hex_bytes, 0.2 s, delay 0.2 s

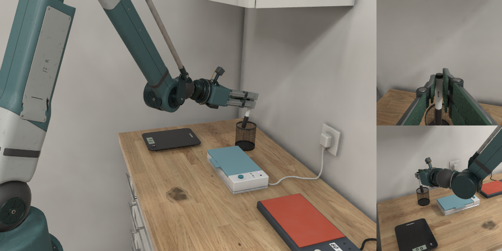R 240 454 1330, 85 29 43, 45 0 -89, 15. Camera 656, 0 39 92, 100 0 0

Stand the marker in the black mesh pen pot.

6EA80285A800800800FFF
